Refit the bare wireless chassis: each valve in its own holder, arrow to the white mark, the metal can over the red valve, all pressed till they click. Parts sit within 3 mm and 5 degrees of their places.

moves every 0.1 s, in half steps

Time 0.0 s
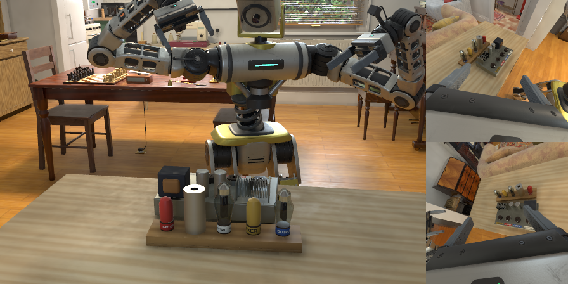C518 R487528559538558428408532477110e414541621 L584546554418551474474508596110e653574607

hold
B501500494
B504500479
L498500499 B507500462
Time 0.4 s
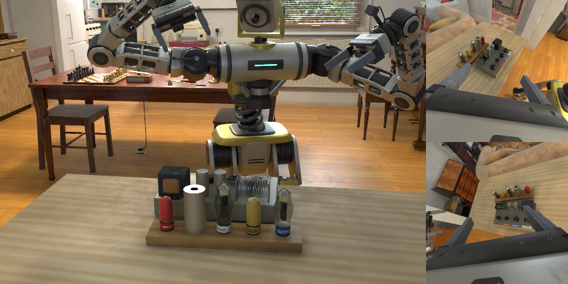C518 R483528561535558427407532481110e413541624 L580546551417551477478508597110e652574603

B509500450
R497500501 B509499447
B508499452
B506500466
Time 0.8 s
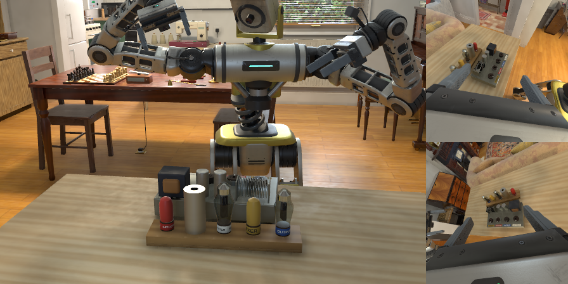C518 R470528567524558422406533495110e410542639 L564546542415551490494508599110e643574583

B503500484
R504500498
R503500499 L502500501
hold
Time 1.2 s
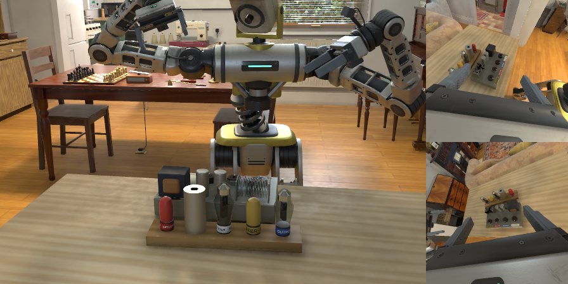C518 R469528567523558422405532497110e410541642 L562546541414551491495508600110e641574579

hold
hold
R498512496 L511504501500498500500
R493526489 L529512502503494499500
R489548475499496502500 L553522505504488498500
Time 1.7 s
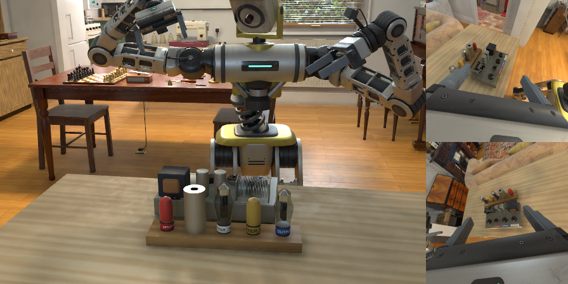C518 R468531566523558422405532497110e410545641 L565548542415551490493508599110e643575582

R486570464500492504500 L572530507505482499500
R486582453501486507500 L588536507506478497500
R486586444499480511493 L595538508507478495500
R484586438500478512500 L590538508508478498500
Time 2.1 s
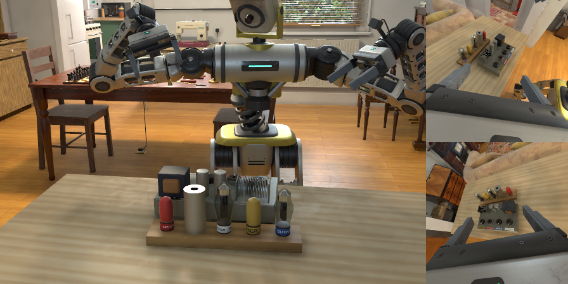C518 R466546557527559424405529488107e410566631 L581554543418553480479504598110e656577598

R486582435500478512478 L581534507506480497500
R490578432498478512500 L559524506504486498500
R490576428498476512478 L535514504503492499500
R492574424498476512500 L516508500
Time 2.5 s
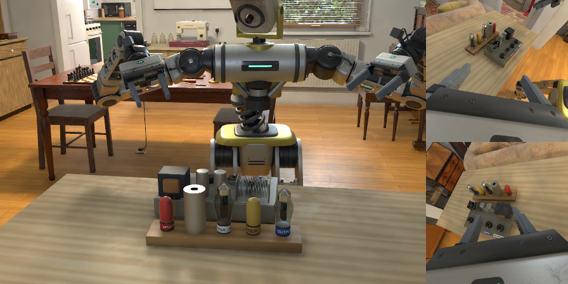C518 R463566541536562430407519469059e413576628 L597561545422555472466500594110e662576612

R493570423499478511481
R495568419499478511500
R498566418498478512500
R501566418498478512500
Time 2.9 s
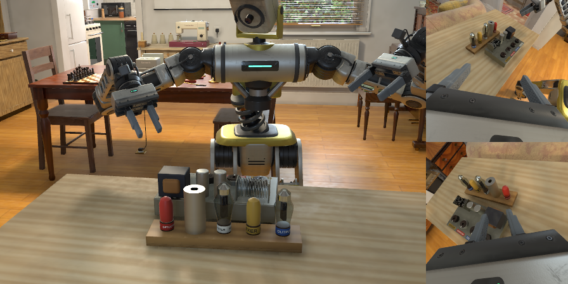C518 R462582523542564436413510452040e417581618 L598561544422556472466500594110e663576612

R505564415499478511500
R507562414499478511500
R511560416498478512500
R516556424499482511500
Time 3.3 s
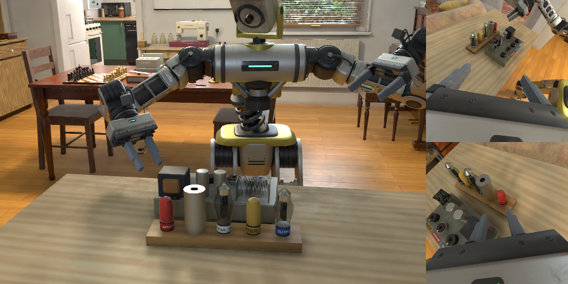C518 R464597505547568444422503437040e427587601 L598561544422556472466500594110e663576612

R519548435498488508500
R515534453498494503500
R510520471
R502508488
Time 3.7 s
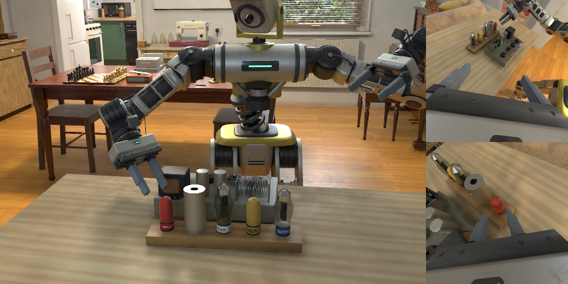C518 R468605494549569447426500432040e435588592 L598561544422556472466500594110e663576612

R499502497
hold
hold
hold
R503506495
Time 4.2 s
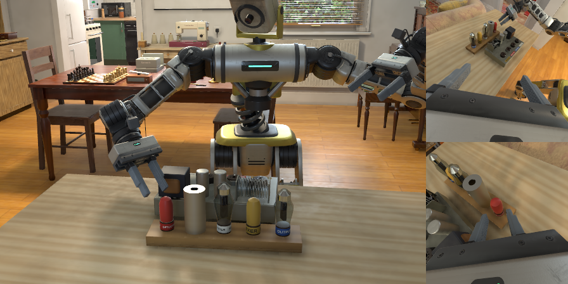C518 R468606494548569446426500433040e435588592 L598561544422556472466500594110e662576612

R509514489
R519528479
R523536472
R523536472
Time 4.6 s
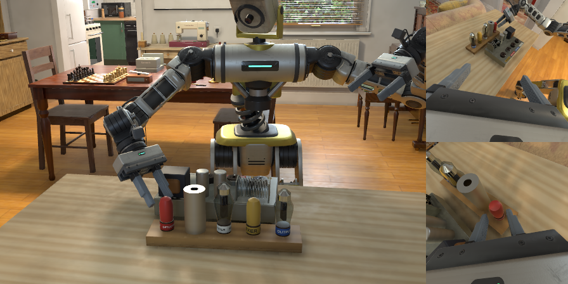C518 R472611489549569447426500433040e439589589 L598561544422556472466500594110e662576612

R521530475
R517522482
R511514488
R505508496
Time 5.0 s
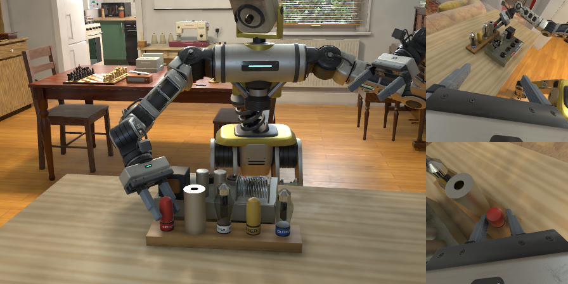C518 R476617485549569446426500433040e444590586 L598561544422556472466500594110e662576612

hold
hold
R500500500500500500460
hold
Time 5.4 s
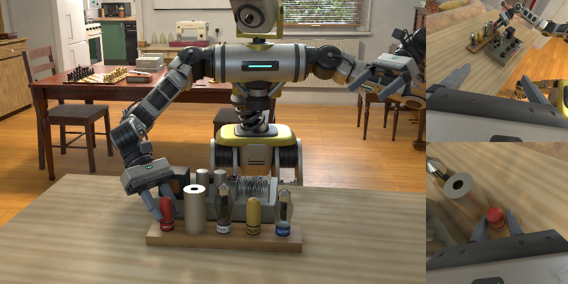C518 R476617485548569446426500433030e444590586 L598561544422556472466500594110e662576612

hold
hold
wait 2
R500488500
R500474500
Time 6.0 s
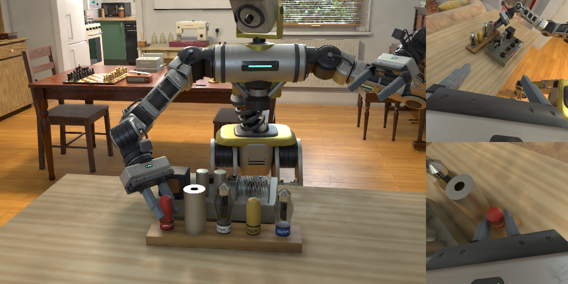C518 R476616485548569446426500433029e444590586 L598561544422556472466500594110e662576612

R499452502
R500434509
R502422524e482484504
R511416541500498500500e478488510
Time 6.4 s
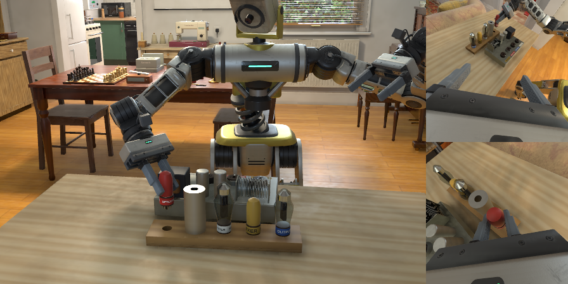C518 R476600489548569446426499433029e441586586 L598561544422556472466500594110e662576612

R524422555500490500500
R537430565500480500500
R549442572500472500500
R558454577500466500500
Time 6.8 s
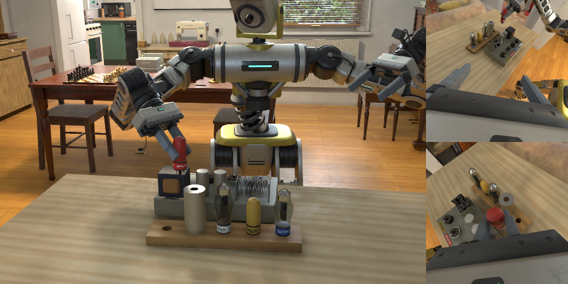C518 R485586504556569454438499422029e436583588 L598561544422556472466500594110e662576612

R567470580503462499500
R572482580503462499500
R575494579501464498500
R576506577501464498500
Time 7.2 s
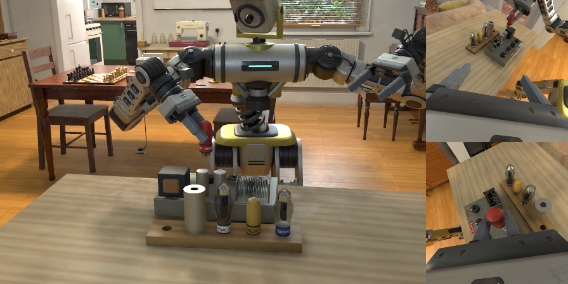C518 R501582521566569472461499408029e436584589 L598561544422556472466500594110e662576612

R576520573500464500500
R572534568500468500500
R557548553501478498500e516536512
R539556536e512538519 Le498504496
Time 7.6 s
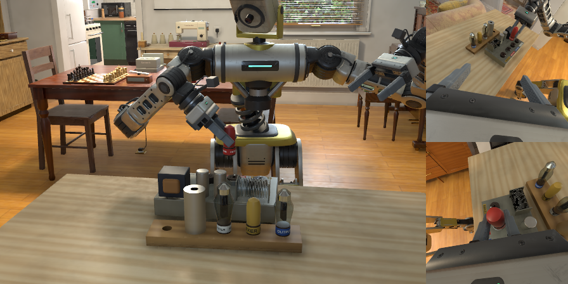C518 R515591535571569486480500402029e439590591 L598561544422556472466500594110e662576612

R522546517500498500500
R508532507
R502516501
hold
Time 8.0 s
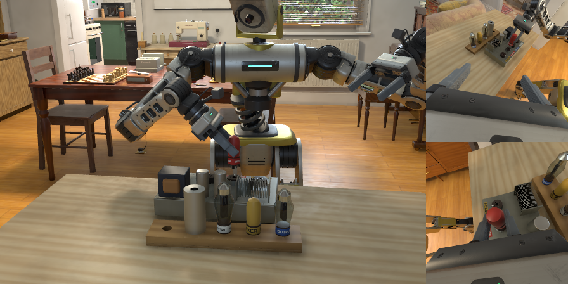C518 R517597536570569486480499402029e439594594 L598561544422556472466500594110e662576611

hold
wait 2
R500512500
R500526500
R500532500
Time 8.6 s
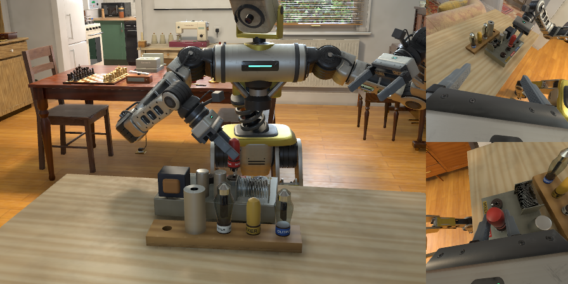C518 R517600536570570486480500402029e439595595 L598561544422556472466500594110e662576612

R500534500
R500536500
R500536500
R500532500
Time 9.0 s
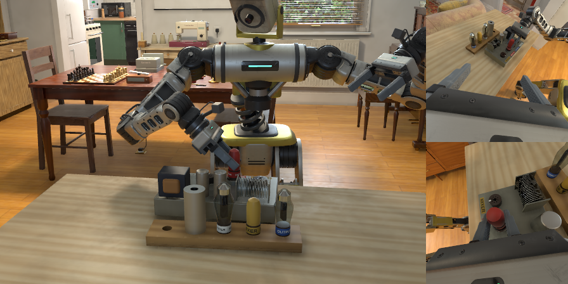C518 R517606536571569485480499402029e439598597 L598561545422556472466500594110e662576611

R500540500502500501500
R500540500
R500538500
R500528500
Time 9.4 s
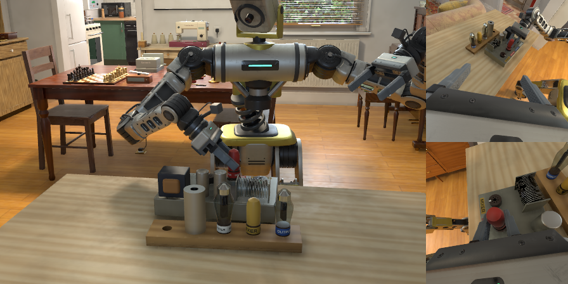C518 R517606536572567485481499402029e439598598 L598561545422556472466500594110e662576612

R500518500
R500506500
R500496500
R500494500
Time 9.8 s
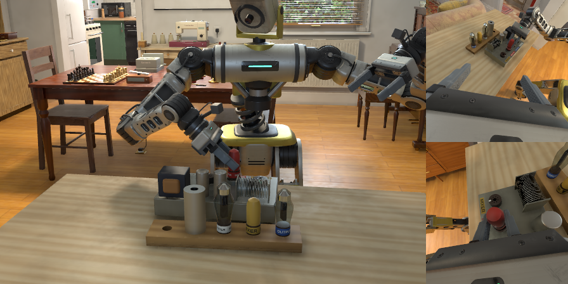C518 R517606536572568485481499402029e439598597 L598561544422556472466500594110e662576611

hold
hold
R500492500501498503511
hold
